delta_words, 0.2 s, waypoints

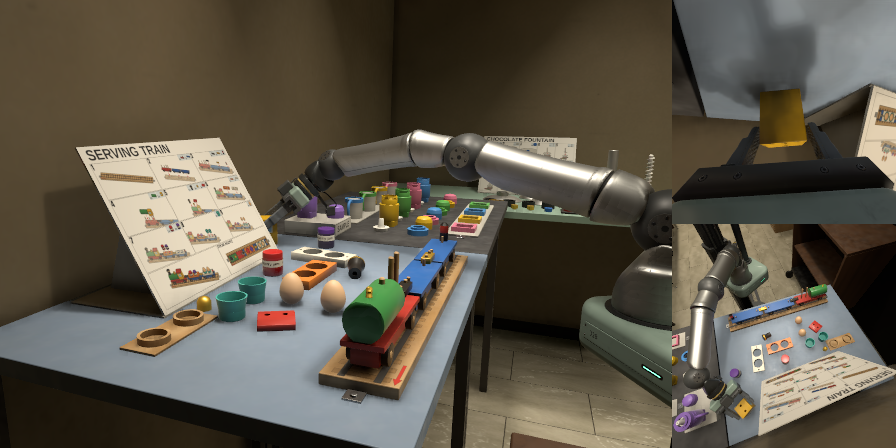R -175 265 1285, -75 64 -14, 18 0 -98, 67. Camera 318, 0 20 98, 100 -1 0

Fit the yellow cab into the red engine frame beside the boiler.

R down 7
